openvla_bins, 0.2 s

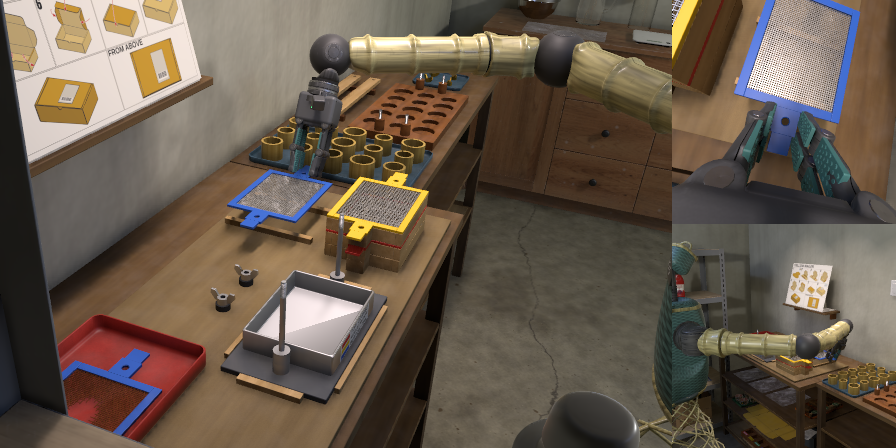R -61 -119 1457, -22 97 6, -93 -22 29, 31. Base. Camera 675, 6 -88 -48

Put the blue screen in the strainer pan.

131 92 106 127 129 127 1 128 128 128
